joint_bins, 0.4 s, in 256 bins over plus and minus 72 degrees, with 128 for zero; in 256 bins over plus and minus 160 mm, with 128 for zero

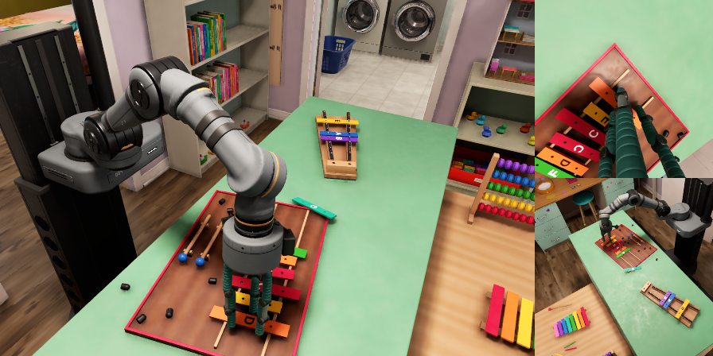R joints 19 -4 45 72 -30 69 -39, 657 -219 39, 4 -18 -98, 18 -97 19, 47. Torso joints 700. Base. Camera 873 -590 665, -36 73 -58, 89 45 2

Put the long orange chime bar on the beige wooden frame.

133 130 137 111 137 145 108 93 128 128 128 128
